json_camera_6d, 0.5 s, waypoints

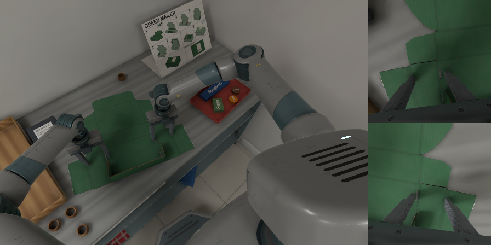R -106 57 1059, -9 63 77, 90 -28 34, 80. L -381 158 975, 4 58 81, 90 -37 22, 80. Base. Camera 961, 7 -52 -85
{"right": {"position": [-0.106, 0.057, 1.059], "rotation": [-0.432, -0.722, 0.540, 0.897, -0.283, 0.339], "gripper": 0.080}, "left": {"position": [-0.381, 0.158, 0.975], "rotation": [-0.425, -0.723, 0.544, 0.904, -0.368, 0.217], "gripper": 0.080}, "base": [0.000, 0.000, 0.000]}

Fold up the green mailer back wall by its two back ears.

{"right": {"position": [-0.117, -0.015, 1.092], "rotation": [-0.427, -0.788, 0.443, 0.892, -0.288, 0.348], "gripper": 0.080}, "left": {"position": [-0.433, 0.100, 0.994], "rotation": [-0.420, -0.788, 0.450, 0.907, -0.366, 0.207], "gripper": 0.080}, "base": [0.000, 0.000, 0.000]}
